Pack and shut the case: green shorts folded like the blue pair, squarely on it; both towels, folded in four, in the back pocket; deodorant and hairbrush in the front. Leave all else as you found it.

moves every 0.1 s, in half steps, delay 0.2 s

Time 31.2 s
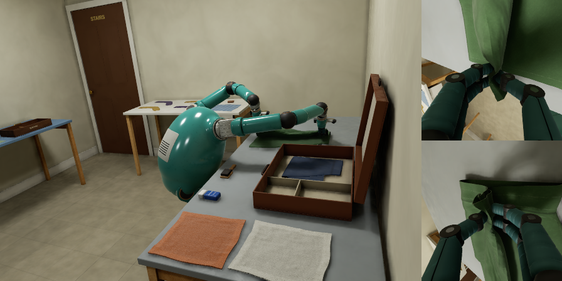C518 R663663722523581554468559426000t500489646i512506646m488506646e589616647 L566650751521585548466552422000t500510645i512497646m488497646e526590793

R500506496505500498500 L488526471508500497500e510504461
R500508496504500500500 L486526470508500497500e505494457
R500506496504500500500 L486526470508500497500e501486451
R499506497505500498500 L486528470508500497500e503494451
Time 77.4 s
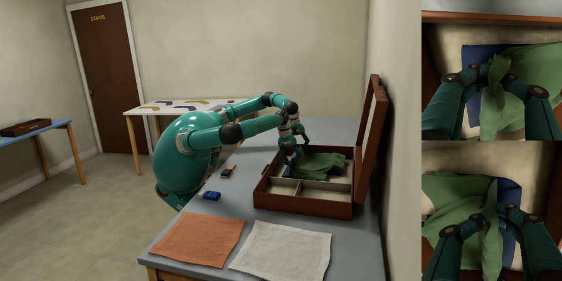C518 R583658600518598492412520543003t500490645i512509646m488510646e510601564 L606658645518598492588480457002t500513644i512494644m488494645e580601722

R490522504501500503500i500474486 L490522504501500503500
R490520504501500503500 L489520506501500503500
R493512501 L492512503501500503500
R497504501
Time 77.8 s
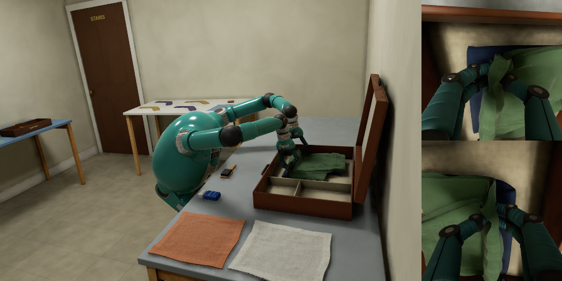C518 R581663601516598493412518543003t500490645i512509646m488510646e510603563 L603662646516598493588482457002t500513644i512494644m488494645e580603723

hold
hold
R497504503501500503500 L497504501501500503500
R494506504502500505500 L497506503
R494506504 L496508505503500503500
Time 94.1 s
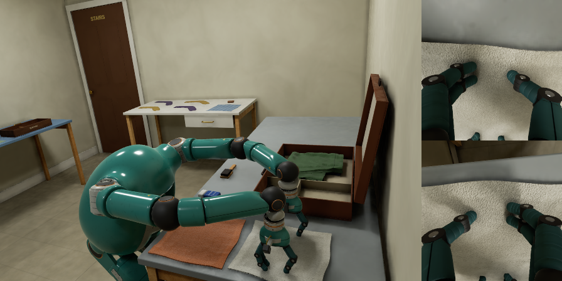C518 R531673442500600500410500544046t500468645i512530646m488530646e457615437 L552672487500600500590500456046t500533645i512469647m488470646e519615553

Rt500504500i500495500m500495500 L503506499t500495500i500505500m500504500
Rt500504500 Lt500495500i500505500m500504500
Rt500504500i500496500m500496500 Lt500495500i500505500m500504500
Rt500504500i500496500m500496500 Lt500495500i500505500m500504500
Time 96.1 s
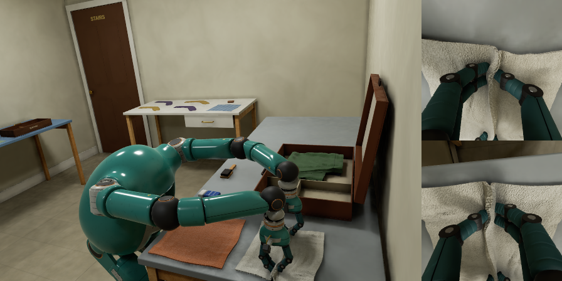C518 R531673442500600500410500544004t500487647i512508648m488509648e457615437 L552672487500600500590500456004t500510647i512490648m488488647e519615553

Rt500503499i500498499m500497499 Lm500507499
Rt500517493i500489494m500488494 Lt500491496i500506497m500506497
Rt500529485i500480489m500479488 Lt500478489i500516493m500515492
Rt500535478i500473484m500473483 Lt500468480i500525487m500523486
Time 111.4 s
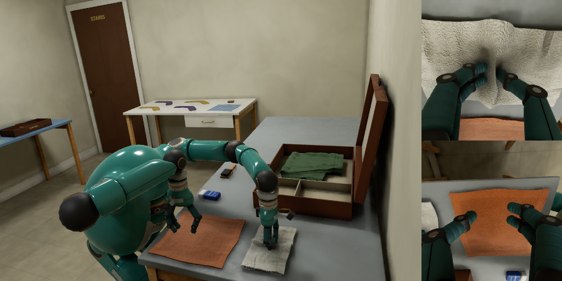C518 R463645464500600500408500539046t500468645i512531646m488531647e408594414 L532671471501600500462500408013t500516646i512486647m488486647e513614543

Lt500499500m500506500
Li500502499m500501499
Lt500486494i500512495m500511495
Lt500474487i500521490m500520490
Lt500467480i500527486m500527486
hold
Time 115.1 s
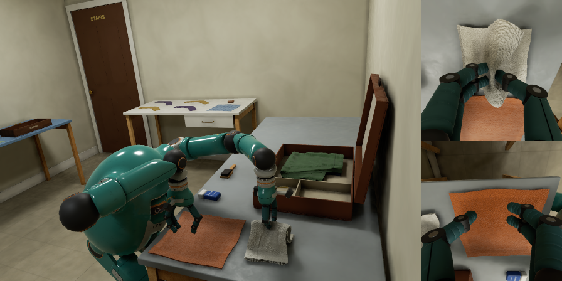C518 R463645464500600500408500539046t500468645i512531646m488531647e408594414 L533652474503600499463500407004t500512644i512491646m488492646e513605546

L500452515496494494500
L502452516498494495500
L505452515498492495500
L513460521495484496500e501468522
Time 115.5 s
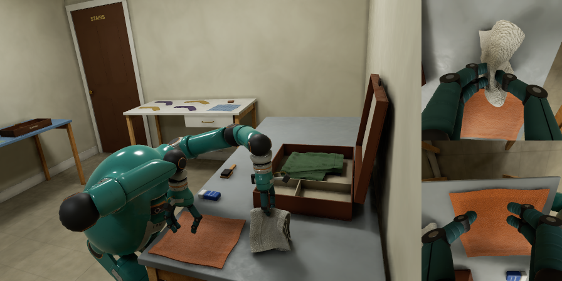C518 R463645464500600500408500539046t500468645i512531646m488531647e408594414 L533641477507600497467499405004t500512644i512491646m488492646e514599550

L521468526493478495500e507472531
L527472529493476495500e510484532
L527472529493474497500
L527472529493472497500
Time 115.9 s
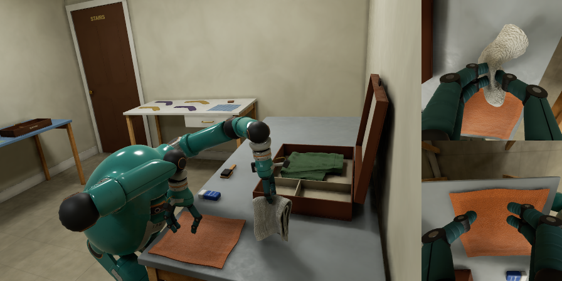C518 R463645464500600500408500539046t500468645i512531646m488531647e408594414 L536633482512599494480497402003t500512644i512491646m488492646e514592556

L525472528495474496500
L526470526495474496500
L526470526493474495500
L527472529493474495500
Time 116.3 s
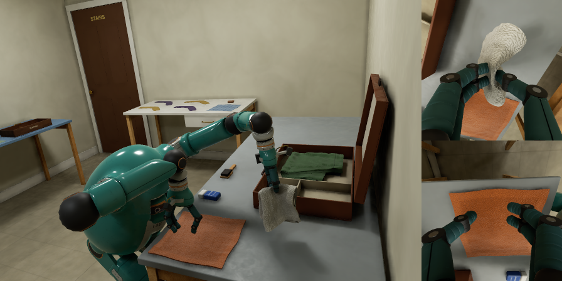C518 R463645464500600500408500539046t500468645i512531646m488531647e408594414 L542627488516598492499492400003t500512644i512491646m488492646e516590562

L527472529493474497500
L527472529493474497500
L527474529493474495500
L533484531493474495500
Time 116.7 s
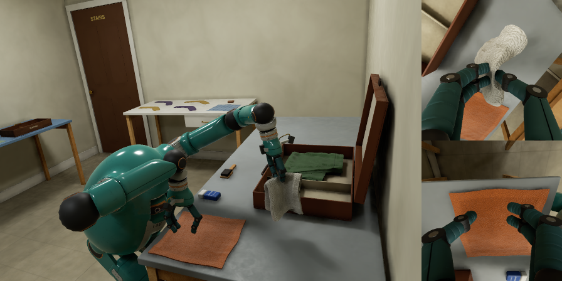C518 R463645464500600500408500539046t500468645i512531646m488531647e408594414 L548621494520597490518487403003t500512644i512492646m488492646e516587567

L540494534490474498500
L544500536489476500500
L543500538490476498500
L541500537490476498500
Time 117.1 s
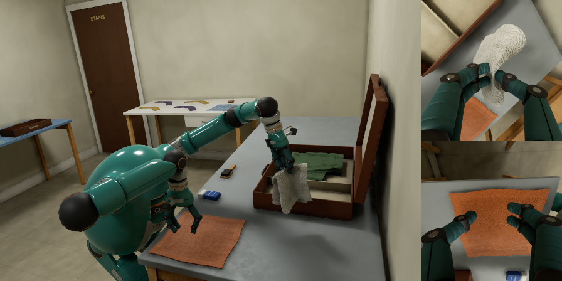C518 R463645464500600500408500539046t500468645i512531646m488531647e408594414 L556618501524596489536480409003t500512644i512492646m488492646e518586573

L542500535490476498500
L544500536490476498500
L544500536490476498500
L543500538490474498500
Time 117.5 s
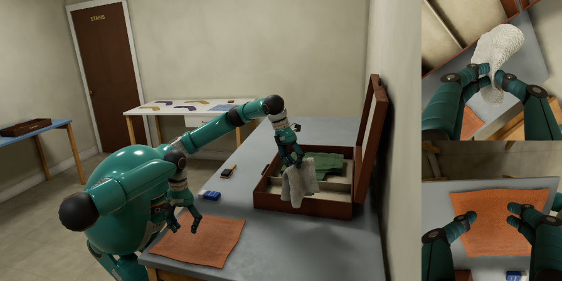C518 R463645464500600500408500539046t500468645i512531646m488531647e408594414 L565618509528595486551473418003t500512644i512492646m488493646e520587581

L542500535490474498500
L542500535488476497500
L542500535488476497500
L544500536490476498500e500500520
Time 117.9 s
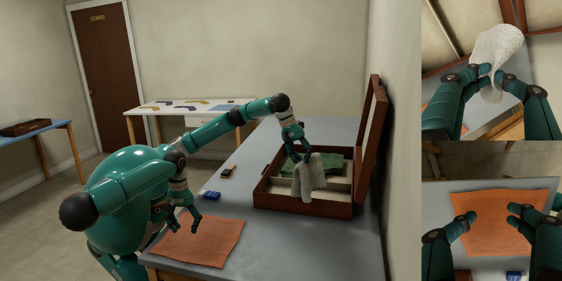C518 R463645464500600500408500539046t500468645i512531646m488531647e408594414 L574618517532594484565467432002t500512644i512492646m488493645e521588586

L544500536490476498500
L542498535490476498500
L541500537490476498500
L543500538490476498500
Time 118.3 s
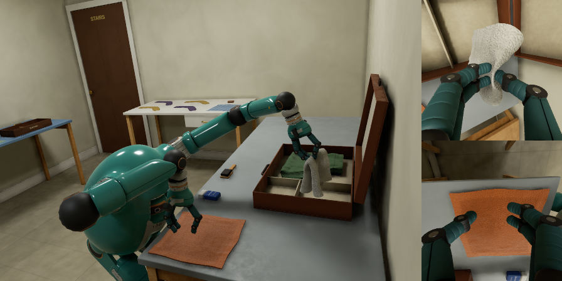C518 R463645464500600500408500539046t500468645i512531646m488531647e408594414 L584618525536592483575461447002t500512644i512492646m488493645e521589591

L540500534490476498500
L525500519494486498500
hold
L500500500500498500500
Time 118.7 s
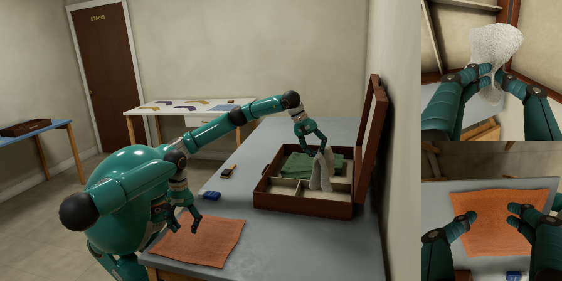C518 R463645464500600500408500539046t500468645i512531646m488531647e408594414 L593618532540590483583457464002t500512644i512492645m488493645e522591594

hold
hold
hold
hold
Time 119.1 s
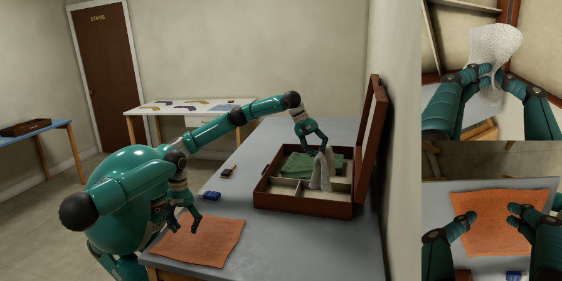C518 R463645464500600500408500539046t500468645i512531646m488531647e408594414 L593618532540590483583457465002t500512644i512492645m488493645e522591594

hold
hold
hold
hold
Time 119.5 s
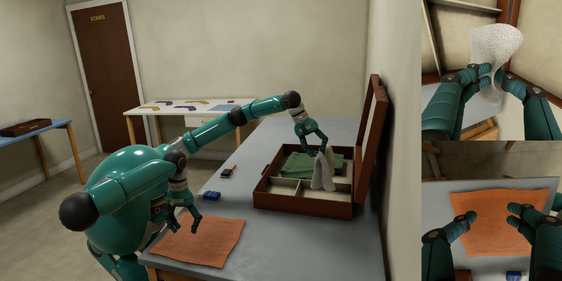C518 R463645464500600500408500539046t500468645i512531646m488531647e408594414 L593618532540590483583457465002t500512644i512492645m488493645e522591594

hold
L513512499498500499500
L528524496499500497500
L533530494499500497500
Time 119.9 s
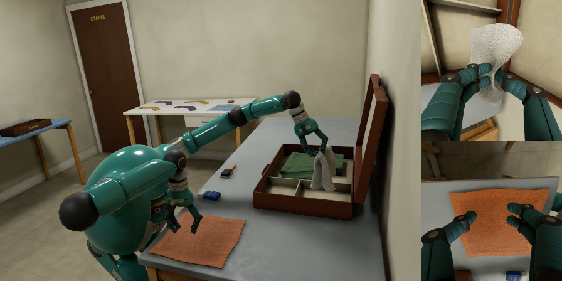C518 R463645464500600500408500539046t500468645i512531646m488531647e408594414 L593618532540590483583456465002t500512644i512492645m488493645e522591594

L533528494499500497500
L532528496498500495500
L532530496
L532528496497498497500
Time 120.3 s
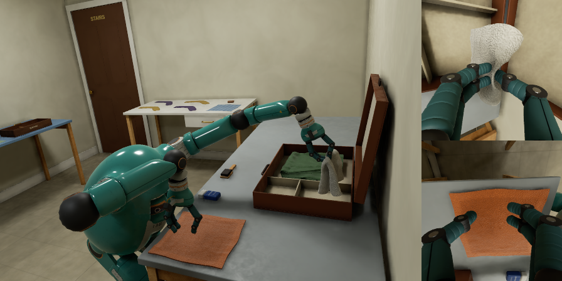C518 R463645464500600500408500539046t500468645i512531646m488531647e408594414 L600624531542589482582455465002t500512644i512492645m488493645e524594590

L530528495499498497500
L521532496499500497500
L510536496
L508534497
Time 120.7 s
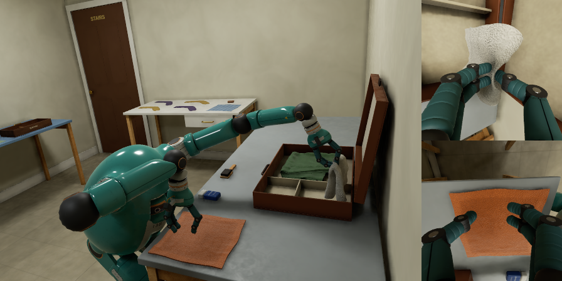C518 R463645464500600500408500539046t500468645i512531646m488531647e408594414 L607631530544588482581452465002t500512644i512492645m488493645e525598587

L507536499
L506536496
L505536498
L497530501499500502500
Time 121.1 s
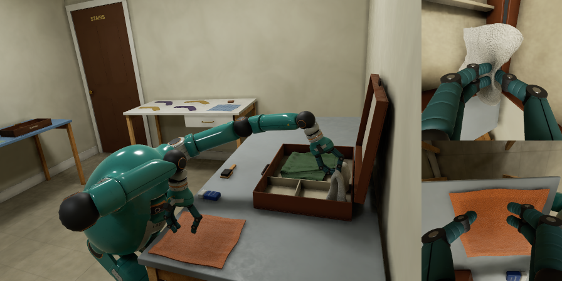C518 R463645464500600500408500539046t500468645i512531646m488531647e408594414 L609638530544588481581452465002t500512644i512492645m488493645e526602587

L487524505501500503500
L484520508503500503500
L484520508502500505500
L484520508
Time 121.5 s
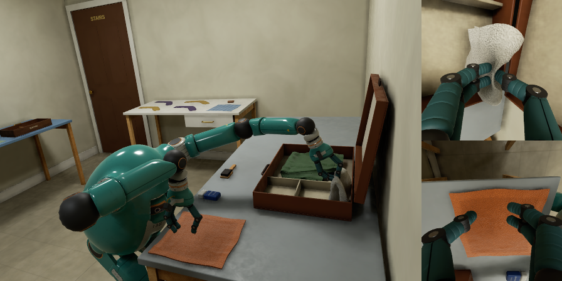C518 R463645464500600500408500539046t500468645i512531646m488531647e408594414 L607645530543588482581453465002t500512644i512492645m488493645e527604589

L484520506500498504500
L482522507502498505500
L479524509503500508500
L478526510
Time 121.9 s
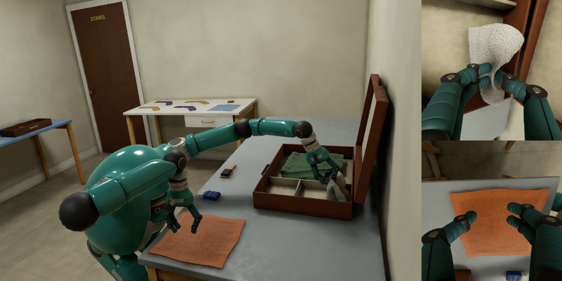C518 R463645464500600500408500539046t500468645i512531646m488531647e408594414 L604649532540590483583456465002t500512644i512492645m488493645e527605593

L478526510502500505500
L478524510503500508500
L477524508503500508500e497498512
L479524509501500507500
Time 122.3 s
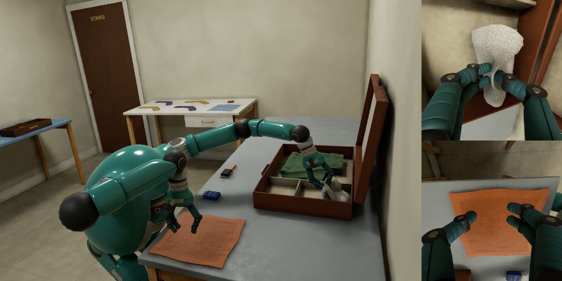C518 R463645464500600500408500539046t500468645i512531646m488531647e408594414 L599655534536592485584461464002t500512644i512492645m488493645e527607597

L484522508501500507500
L484522508501498507500
L482524507504498506500
L482524507504500506500
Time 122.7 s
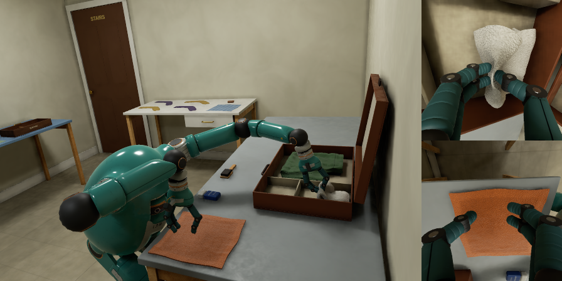C518 R463645464500600500408500539046t500468645i512531646m488531647e408594414 L595660536531594486586466463002t500512644i512492646m488493645e527607599

L484522506503500508500
L486518507501500507500
L490514504502500505500
L490514504502500505500
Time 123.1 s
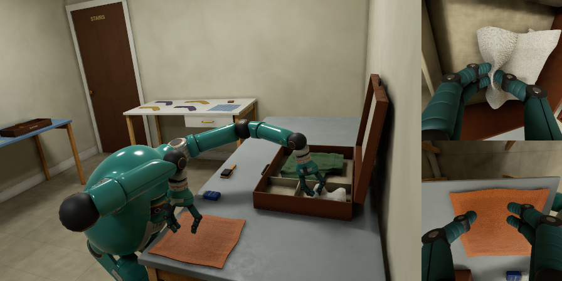C518 R463645464500600500408500539046t500468645i512531646m488531647e408594414 L591665537527596489588471462002t500511643i512492646m488493645e527608601

L490514504502500505500
hold
hold
hold
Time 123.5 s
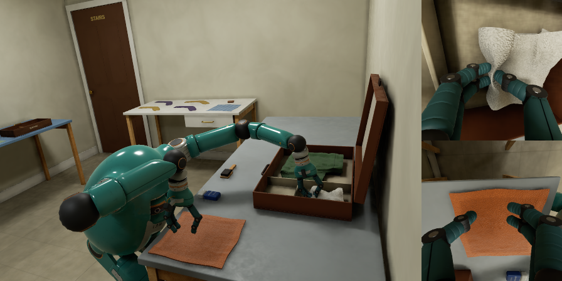C518 R463645464500600500408500539046t500468645i512531646m488531647e408594414 L589667538524597490589474462002t500511643i512492646m488493645e527609601

Lt500475486i500520489m500519490
Lt500492495i500504496m500503496
L503498499t500513501i500484500m500483500
Lt500521502i500478501m500478501
L501496498502500501500t500523503i500478501m500477502
Lt500512501i500488500m500488501
L502498501t500503500i500496500m500496500
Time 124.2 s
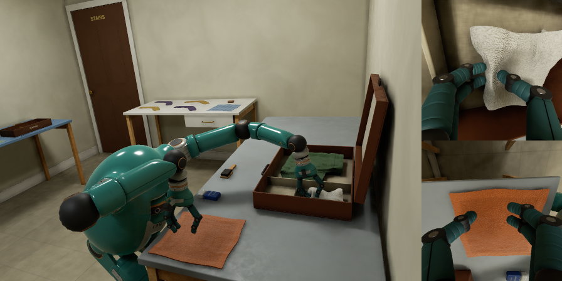C518 R463645464500600500408500539046t500468645i512531646m488531647e408594414 L589667538523597490589474462025t500521644i512480646m488480646e527609601

L502498501499500502500
Li500501500
L501498498
hold
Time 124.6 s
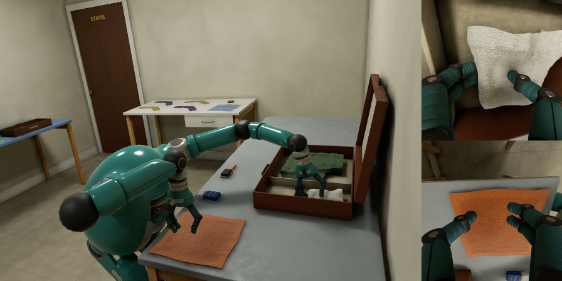C518 R463645464500600500408500539046t500468645i512531646m488531647e408594414 L589667538523597490589475462048t500533645i512468646m488468647e527609600

L503494499502500501500
L502486501
L500478500
L500474500
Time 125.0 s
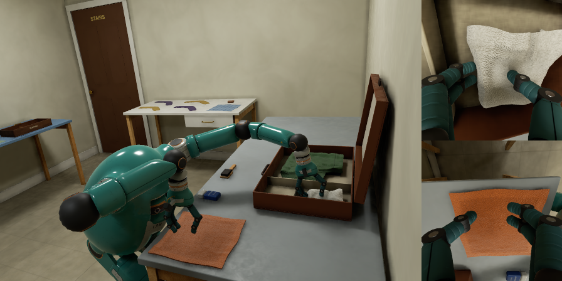C518 R463645464500600500408500539046t500468645i512531646m488531647e408594414 L589666538522597491589476461047t500533645i512469646m488469647e527609599

L500474500
L500474500
L500474500
L498468499
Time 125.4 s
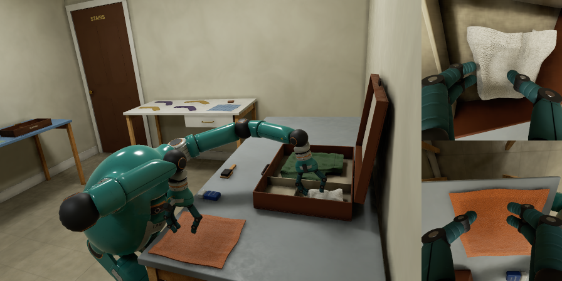C518 R463645464500600500408500539046t500468645i512531646m488531647e408594414 L589661538522597491589476461047t500533645i512469646m488469647e527607599

L498460499498500499500
L498458499499500497500
L499458502
L497458501
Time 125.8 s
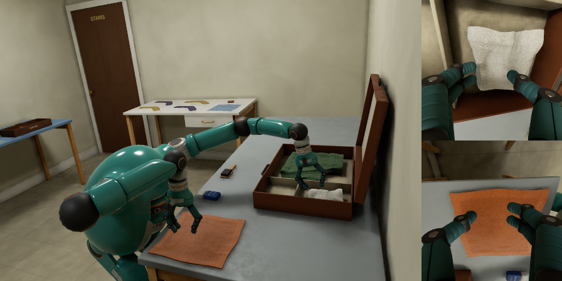C518 R463645464500600500408500539046t500468645i512531646m488531647e408594414 L589654538522597490589476461047t500533645i512469646m488469647e526604598

L497462501
L500476500499500497500
L500492500
L500500500500500500500
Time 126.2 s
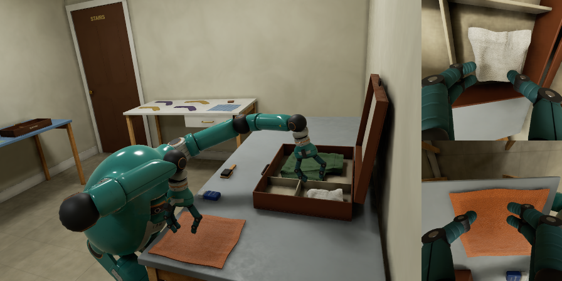C518 R463645464500600500408500539046t500468645i512531646m488531647e408594414 L589645538523597490589475461047t500533645i512469646m488469647e525601598

hold
hold
R499502502 L472498488501500503500
L445494477502500505500
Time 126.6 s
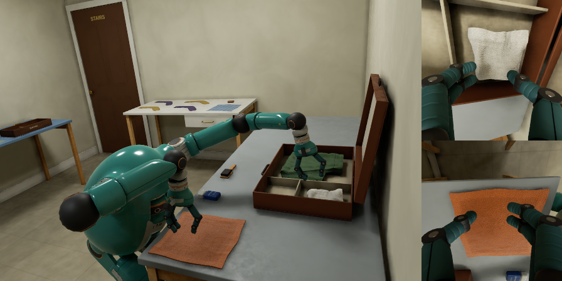C518 R463645464500600500408500539046t500468645i512531646m488531647e408594414 L589644538524597490589474462047t500533645i512469646m488469647e525601598

R500502504 L436490471502500505500e493482506
R500502504 L436492471502500505500
R500502504 L435494473502500505500
R500502504 L435494473501500507500
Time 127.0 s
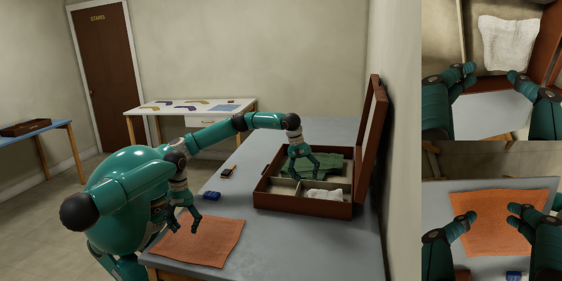C518 R463645465500600500408500539046t500468645i512531646m488531647e409594414 L579643534521597491589477461047t500533645i512469646m488469647e525598599

R500502504 L435492473501498507500
R498504504 L436492471502500505500
R498504504 L436494471504500506500
R500502504 L434496472503500508500
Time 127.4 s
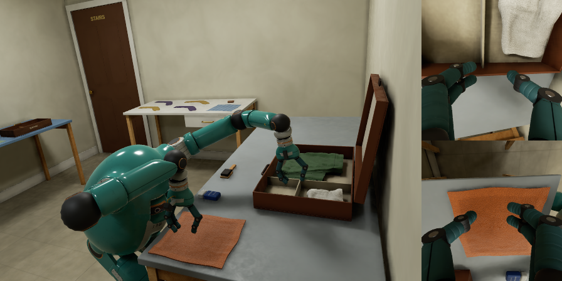C518 R463646466500600500408500539046t500468645i512531646m488531647e409594414 L565641528517598493590481461047t500533645i512469646m488469647e524596599

R500504504 L425500477501500507500
R500506506 L416506482501500507500e494486498
R499508508 L413508485504500506500
R500508506 L411508484503500508500
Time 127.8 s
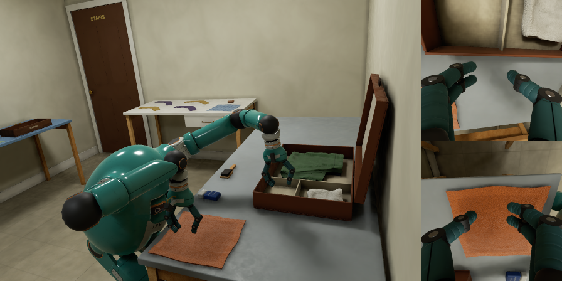C518 R463647466500600500408500539046t500468645i512531646m488531647e410594414 L550641522513599494591486461047t500533645i512469646m488469647e523594597

R500508506 L411510484501500507500
R500508506 L411510484501500507500
R500506506 L409510484503500508500
R500506506 L411508484503500508500
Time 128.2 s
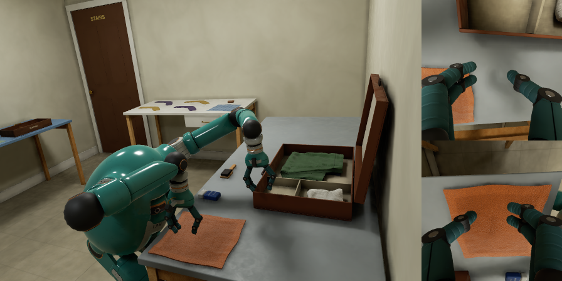C518 R463648468500600500408500539046t500468645i512531646m488531647e411594414 L531643519509600496592490461047t500533645i512469646m488469647e522592595

R500508506 L410510486503500508500
R500508506 L410510486501500507500e493486469
R500508506 L411508484501500507500e491484464
R500508506 L415510486503500508500e492488462
